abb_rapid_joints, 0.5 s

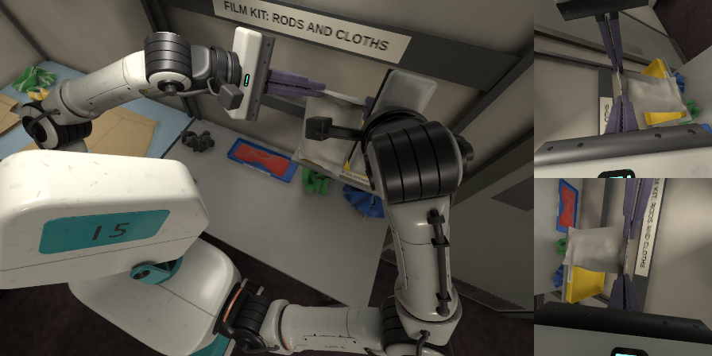R joints 152 49 -82 82 98 -98 -56, 450 -286 659, 84 13 -53, 53 -1 85, 2. L joints 152 4 -95 65 -58 52 -41, 451 -181 658, 62 -68 -40, -53 2 -85, 2. Torso joints 327. Base. Camera 77 -259 973, 44 22 -87, 43 -90 -1
T_ROB_R: MoveAbsJ [152.1,49.3,-81.6,81.9,97.6,-97.6,-55.6], vmax, fine, tool0;
T_ROB_R: g_MoveTo 2.3;
T_ROB_L: MoveAbsJ [152.4,4.2,-94.9,64.7,-58.2,52.4,-40.5], vmax, fine, tool0;
T_ROB_L: g_MoveTo 2.5;
Set_torso [326.7];
Set_base [0.0,0.0,0.0];

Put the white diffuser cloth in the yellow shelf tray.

T_ROB_R: MoveAbsJ [149.7,49.5,-83.9,79.2,94.4,-91.0,-59.5], vmax, fine, tool0;
T_ROB_R: g_MoveTo 0.0;
T_ROB_L: MoveAbsJ [148.6,-0.5,-95.6,56.6,-60.3,50.1,-45.4], vmax, fine, tool0;
T_ROB_L: g_MoveTo 5.1;
Set_base [-0.1,0.0,0.0];
